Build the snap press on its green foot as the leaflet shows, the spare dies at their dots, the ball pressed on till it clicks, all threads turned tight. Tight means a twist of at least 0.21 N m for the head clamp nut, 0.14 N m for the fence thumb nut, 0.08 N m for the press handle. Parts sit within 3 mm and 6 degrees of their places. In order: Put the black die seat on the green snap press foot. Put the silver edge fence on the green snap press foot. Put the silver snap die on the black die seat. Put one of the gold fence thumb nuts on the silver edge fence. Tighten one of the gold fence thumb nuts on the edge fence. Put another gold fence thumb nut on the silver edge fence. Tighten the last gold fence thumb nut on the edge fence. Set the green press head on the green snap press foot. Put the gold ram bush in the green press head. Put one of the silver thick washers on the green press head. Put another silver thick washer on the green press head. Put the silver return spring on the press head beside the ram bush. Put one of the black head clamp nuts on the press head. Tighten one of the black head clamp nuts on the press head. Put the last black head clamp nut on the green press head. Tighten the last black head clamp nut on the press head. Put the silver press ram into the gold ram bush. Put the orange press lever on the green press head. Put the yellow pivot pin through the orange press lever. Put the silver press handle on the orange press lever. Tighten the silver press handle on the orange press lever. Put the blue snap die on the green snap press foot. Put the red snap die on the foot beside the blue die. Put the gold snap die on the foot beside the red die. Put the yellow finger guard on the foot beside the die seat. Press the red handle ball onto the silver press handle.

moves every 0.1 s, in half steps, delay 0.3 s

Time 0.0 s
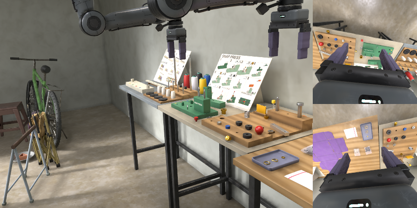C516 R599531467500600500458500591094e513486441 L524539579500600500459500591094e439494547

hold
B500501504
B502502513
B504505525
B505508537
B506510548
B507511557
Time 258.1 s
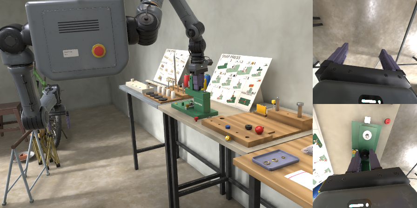C516 R552584615500600500426500433027e514448607 L357631629500600500402500481094e368587540

R500500500500506500500
R500500500500514500500
R500500500500520500500
R500500500500520500500
R500500500500514500500
hold
R501500498500506500500
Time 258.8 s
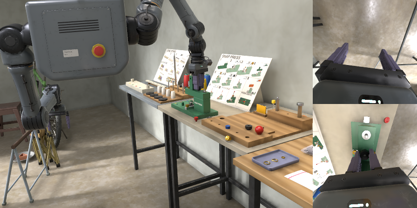C516 R552584615500600500421500438027e515448606 L357631629500600500402500481094e368587540

hold
hold
hold
R501500498500504500512
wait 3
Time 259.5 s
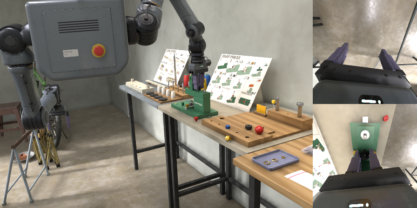C516 R552584616500600500419500441027e515448606 L357631629500600500402500481094e368587540

hold
R499500502500502500500
hold
hold
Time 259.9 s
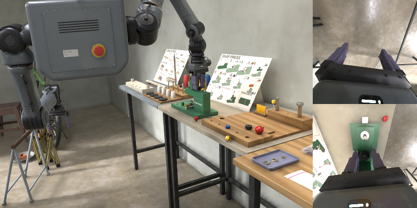C516 R552584615500600500419500442039e515447606 L357631629500600500402500481094e368587540

R500492500
R500478500
R504472491500496500500
R514476478500490500500
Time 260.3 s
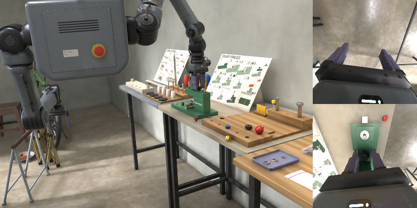C516 R552583615500600500418500442039e515447606 L357631629500600500402500481094e368587540

R527486455499480502507
R538498429499470502500
R546510411499462502500e548512491
R549520404499456502500e561522490
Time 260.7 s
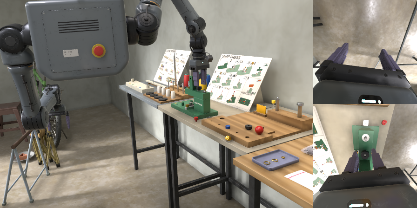C516 R555578610500600500424500435039e514444603 L357631629500600500402500481094e368587540

R548528401499454502500
R546534400499454502500
R546536402499452502500
R545536399500452500500
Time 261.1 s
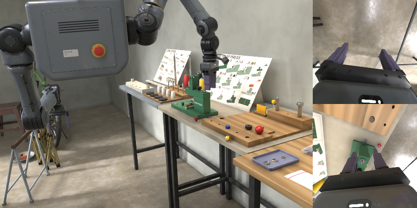C516 R566582589498600499448498415046e527449601 L357631629500600500402500481094e368587540

R543538399502452501500
R542538400502452501500
R542538400501452498500e574558461
R540538400502452496500
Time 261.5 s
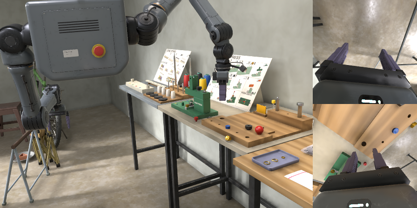C516 R576590567497600499482498402046e544461599 L357631629500600500402500481094e368587540

R538536405501454498500
R534532412501458498500
R528526427501466498500
R519520447501476498500
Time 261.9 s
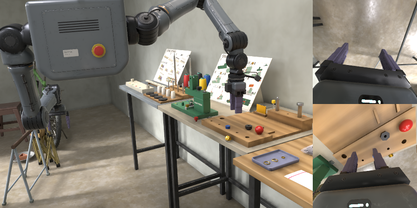C516 R585599544499600499519499402046e559474589 L357631629500600500402500481094e368586540

R511512470501484498500
R506506485501492498500
hold
R501500498
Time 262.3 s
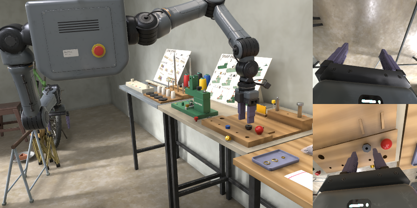C516 R589603532500600499539499408046e566483582 L357631629500600500402500481094e368586540

R500500500500500500500
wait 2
R505510502500498500500
R511520505500496500500
R509524504
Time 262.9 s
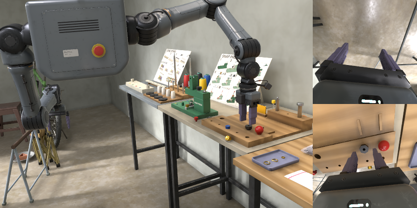C516 R590604531500600500540500408046e567484582 L357631629500600500402500481094e368586540

R504526502500498500500
R502522501
R500516500
hold
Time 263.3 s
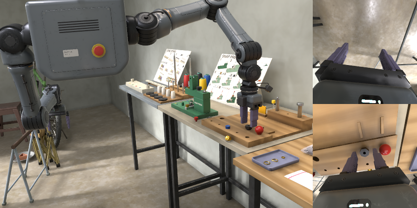C516 R591608532500600500541500409046e568486580 L357631629500600500402500481094e368586540

hold
R500500500500500500460
R500500500500500500460
R500500500500500500460
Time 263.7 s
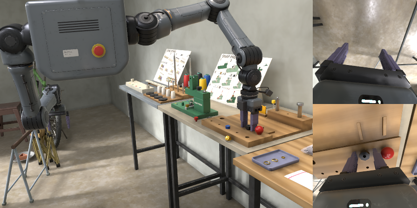C516 R591611532500600500542500409046e569487579 L357631629500600500402500481094e368586540

hold
hold
R500500500500500500469
hold
hold
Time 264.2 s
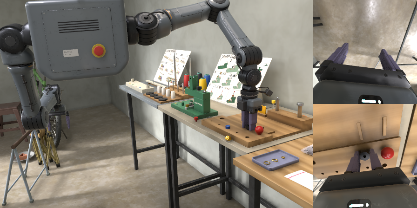C516 R591611532500600500542500409029e569487579 L357631629500600500402500481094e368586540

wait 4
R499488502502496501500
R498476505502492501500
R494472513500486500500
R491472520500478500500
R488472527502470501500
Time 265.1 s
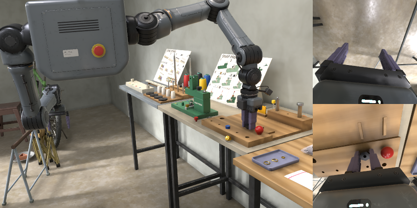C516 R591608533500600500545501410029e568486580 L357631629500600500402500481094e368586540

R485472535501462503500
R480470546501450503500
R476468555502440501500
R473466560502434501500
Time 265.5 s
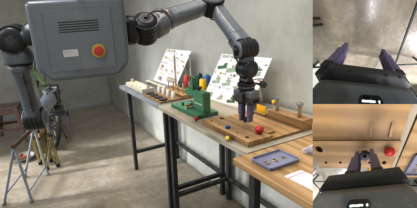C516 R589603538500600501560501420029e565483584 L357631629500600500402500481094e368586540

R471466561501430503500
R470468563503428503500
R470468563504428502500e446472544
R471468561502428501500e441472544
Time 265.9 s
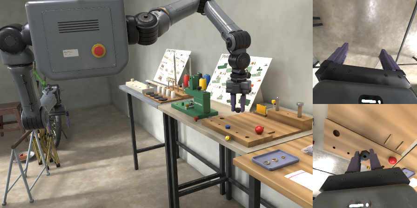C516 R584595550498600501590502457029e557476594 L357631629500600500402500481094e368586540

R471470561502428501500e436476546
R470472563502428501500e436484541
R471474561500428500500e433486538
R471474561501428498500
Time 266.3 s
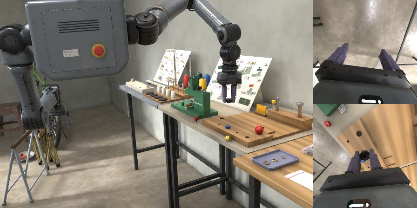C516 R577588564497600501599503512029e544471605 L357631629500600500402500481094e368586540

R468474562503428499500
R469476561503428499500
R469476561501428498500
R471478561501428498500
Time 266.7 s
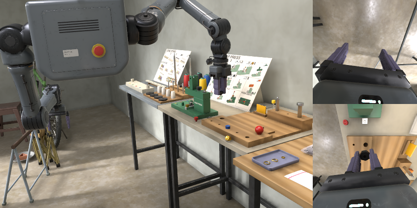C516 R569581580497600500573502569029e524466616 L357631629500600500402500481094e368586540

R471482561503430499500
R473486556503436499500e443494510
R477490547501446498500e449494506
R482496536501458498500
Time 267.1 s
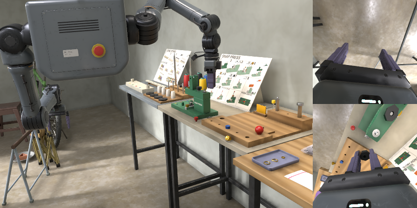C516 R562577593499600500525500597029e508466621 L357631629500600500402500481094e368587540

R485502528501466498500
R489510519500476500500
R492518512500486500500
R498514505
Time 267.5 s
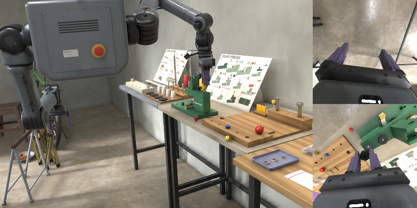C516 R558576602500600501490499599029e499466622 L357631629500600500402500481094e368587540

R500508500
R500504500
hold
hold
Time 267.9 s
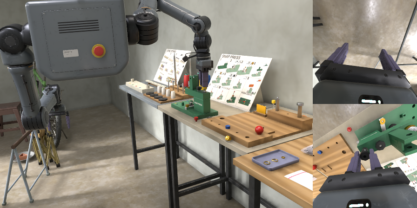C516 R557578604500600501484499599029e498468624 L357631629500600500402500481094e368587540

hold
R502504501
R502510501
R500512500500498500500
R500510500
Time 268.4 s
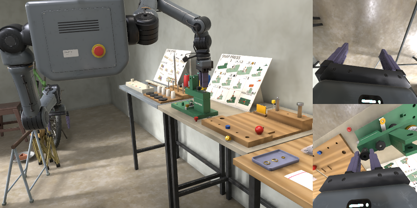C516 R557579604500600501484499599029e498468624 L357631629500600500402500481094e368587540

R502510501
R501512498
R501510498
R500510500
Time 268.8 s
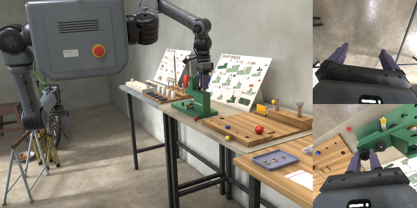C516 R557582604500600501483499599029e499470624 L357631629500600500402500481094e368587540

hold
R501500498
hold
hold
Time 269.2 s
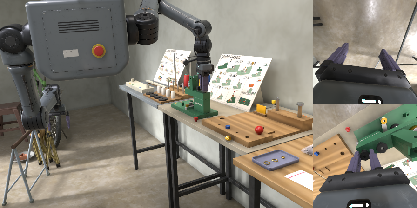C516 R557583604500600501483499599029e500471625 L357631630500600500402500481094e368587540

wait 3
R501500498500526500500
R501500498500554500500
R501500498500578500500
R501500498500596500500e512478488
R502500496500604500500
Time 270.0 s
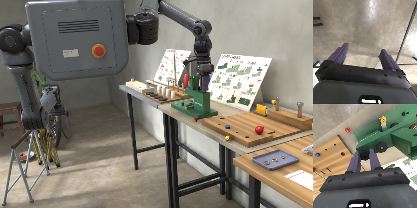C516 R557583604500600501497499600029e500470624 L357631630500600500402500481094e368587540

R502500496500606500500
R502500496500608500500e515476485
R502500496500606500500
R500500496500606500500
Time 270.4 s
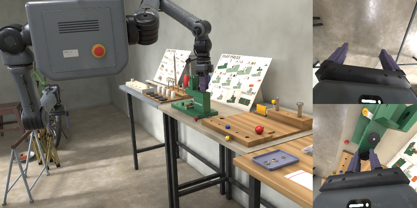C516 R557583604500600501557499582029e502467623 L357631630500600500402500481094e368587540

R500500496500606500500e518478484
R500500496499606502500
R500500496500606500500
R500500496500606500500
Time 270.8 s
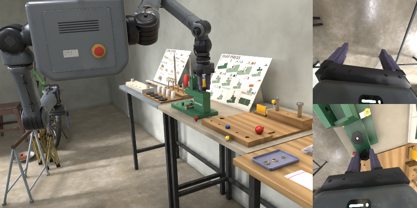C516 R557583604501600500600499504029e506461619 L357631630500600500402500481094e368587540

R500500496499606502500e521478478
R500500496500608500500
R500500496500606500500
R500500496502606501500e522480479
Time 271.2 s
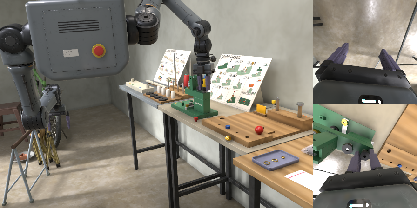C516 R557583604501600500571500430029e509456615 L357631630500600500402500481094e368587540

R500500496502606501500
R500500496500606500500
R500500496500606500500e521480477
R500500496500606500500
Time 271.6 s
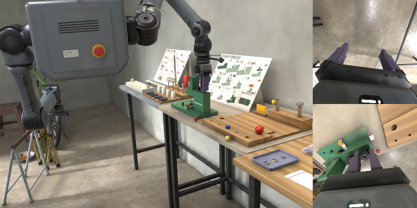C516 R557583604501600500497500400029e513452611 L357631630500600500402500481094e368587540

R500500496500606500500
R500500496500606500500
R500500496500608500500e525484474
R500500496500606500500
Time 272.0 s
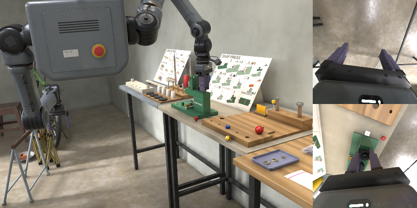C516 R557583604500600500425500434029e517449607 L357631630500600500402500481094e368587540

R500500496500602500500
R500500496500586500500
R500500496500564500510
R502500496500536500507
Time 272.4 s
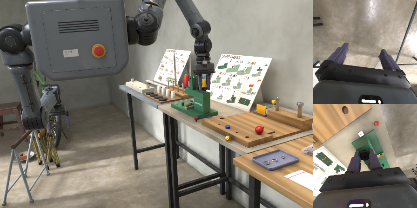C516 R557583604500600500400500509029e522446602 L357631630500600500402500481094e368587540

hold
hold
R500500500501494498500
R499500502500474500500
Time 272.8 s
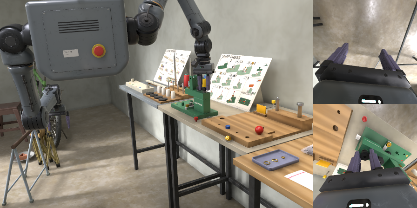C516 R557583604500600500412500548031e524445600 L357631630500600500402500481094e368587540

R497500501500450500500e495504507
R500500500500424500500
R501500498500404500500
R500500500500396500500
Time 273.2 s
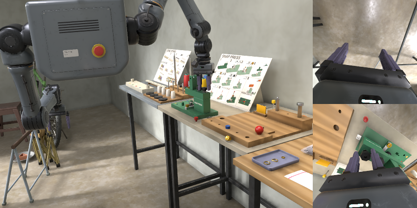C516 R557583603500600500406500535036e523445601 L357631629500600500402500481094e368587540

R500500500500396500500
R500500500500396500500e483512519
R500500500500396500500
R500500500500396500500
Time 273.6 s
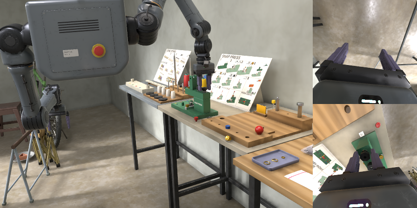C516 R557583603500600500407500463036e518448606 L357631629500600500402500481094e368587540

R500500500500396500500
R499500502500396500500e484516517
R500500500500396500500
R501500498500396500500
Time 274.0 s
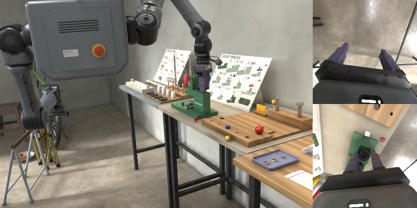C516 R557583603500600500462500407036e513452611 L357631629500600500402500481094e368587540

R500500500500396500500e486518518
R500500500500396500500
R502500501500396500500
R500502500500396500500e487518514
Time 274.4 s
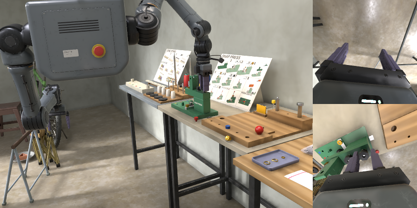C516 R557583603500600500541500409036e510456615 L357631629500600500402500481094e368587540

R500502500500396500500
R500500500500396500500
R500498500500394500500
R500500500500394500500e488518512
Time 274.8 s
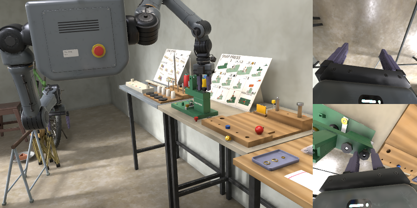C516 R557584603500600500594500466036e506460618 L357631629500600500402500481094e368587540

R500502500500396500500
R500500500500396500500
R500500500498396499500e488520512
R500500500497396501500
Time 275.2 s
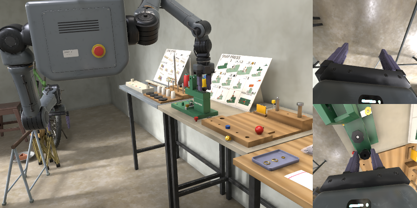C516 R557583603500600500589500546036e503465621 L357631629500600500402500481094e368587540

R500500500499396502500
R500500500500396500500
R500500500500400500500e492518508
R500500500500416500500
